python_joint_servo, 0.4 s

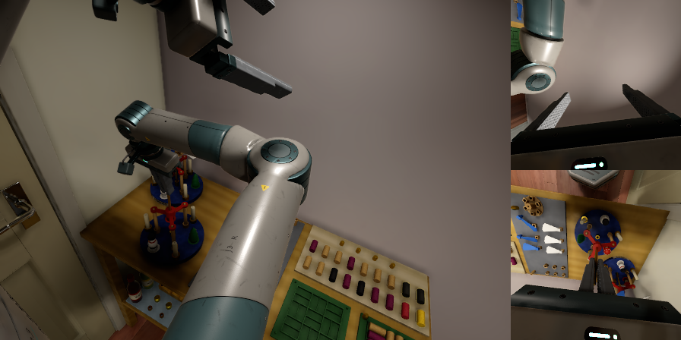R joints 97 -13 -95 90 -97 84 -88, 508 235 1041, 24 5 -97, -19 98 0, 7. L joints 135 18 -76 117 77 -94 46, 518 -38 1504, 87 -20 -44, 46 65 61, 128. Torso joints 764. Base. Camera 163 -259 1610, 66 40 -63, 60 -79 12
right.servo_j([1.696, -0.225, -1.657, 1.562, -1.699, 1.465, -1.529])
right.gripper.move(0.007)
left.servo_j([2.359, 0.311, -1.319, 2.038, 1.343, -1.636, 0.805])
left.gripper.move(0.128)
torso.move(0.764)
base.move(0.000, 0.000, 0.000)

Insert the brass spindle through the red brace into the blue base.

right.servo_j([1.644, -0.234, -1.706, 1.550, -1.737, 1.434, -1.525])
right.gripper.move(0.000)
